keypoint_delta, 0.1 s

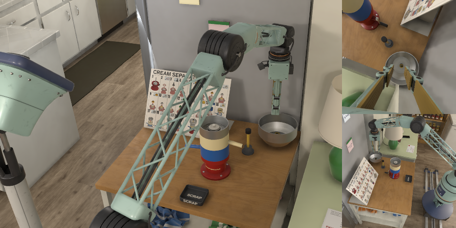R 379 1058 1648, -2 100 -2, 19 2 98, 42. Base. Camera 1992, -4 54 84, 100 8 0

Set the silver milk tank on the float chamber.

R516540510504501504504499504 B500500500
